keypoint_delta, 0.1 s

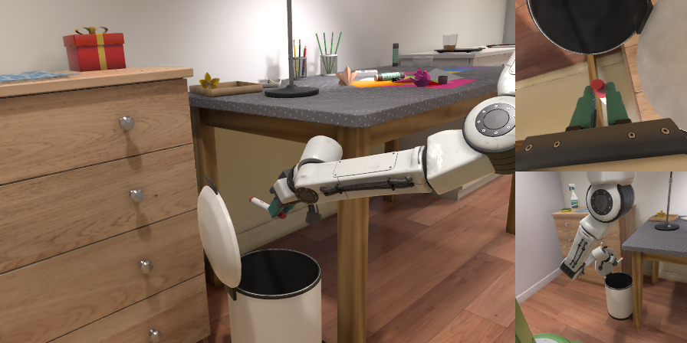R 31 392 997, -38 70 61, -85 0 -53, 20. Camera 919, -1 28 96, 100 5 0

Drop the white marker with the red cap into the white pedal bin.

R503554500486506485519505505
